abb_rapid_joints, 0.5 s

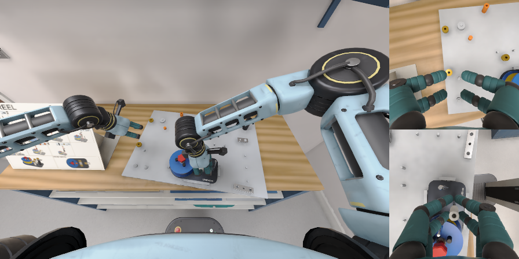R joints 107 10 -115 113 -79 79 101, 327 -40 100, -1 -27 -96, -100 8 -1, 1, tips 19 -9 130, 19 8 129, -19 15 132, -19 -16 132. L joints 99 78 -105 128 -109 63 -51, 464 266 145, 41 -11 -90, -25 -97 0, 21, tips 19 18 109, 19 -18 109, -19 -19 109, -19 19 109. Torso joints 747. Base. Head 0 52. Camera 129 2 581, 62 0 -78, 0 -100 0
T_ROB_R: MoveAbsJ [107.4,9.6,-115.3,113.0,-79.0,78.7,101.1], vmax, fine, tool0;
T_ROB_R: g_MoveTo 0.7;
T_ROB_R: Set_thumb [18.7,-8.9,129.7];
T_ROB_R: Set_index [18.6,8.0,129.4];
T_ROB_R: Set_middle [-18.6,15.2,131.9];
T_ROB_R: Set_ring [-18.6,-15.6,132.1];
T_ROB_L: MoveAbsJ [98.8,78.5,-105.5,128.0,-108.9,63.1,-50.6], vmax, fine, tool0;
T_ROB_L: g_MoveTo 20.5;
T_ROB_L: Set_thumb [18.5,18.2,108.9];
T_ROB_L: Set_index [18.6,-18.5,109.2];
T_ROB_L: Set_middle [-18.6,-19.0,108.9];
T_ROB_L: Set_ring [-18.6,18.6,109.0];
Set_torso [747.4];
Set_base [0.0,0.0,0.0];
Set_head [0.1,51.5];

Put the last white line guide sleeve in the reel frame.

T_ROB_R: MoveAbsJ [106.1,8.8,-116.9,112.5,-80.6,77.2,101.6], vmax, fine, tool0;
T_ROB_R: g_MoveTo 0.0;
T_ROB_R: Set_thumb [18.7,-7.2,129.2];
T_ROB_R: Set_index [18.6,4.9,128.1];
T_ROB_R: Set_middle [-18.6,4.1,127.5];
T_ROB_R: Set_ring [-18.6,-3.8,127.4];
T_ROB_L: g_MoveTo 20.6;
T_ROB_L: Set_index [18.6,-18.6,108.6];
T_ROB_L: Set_middle [-18.6,-19.0,108.8];
T_ROB_L: Set_ring [-18.6,18.5,109.1];
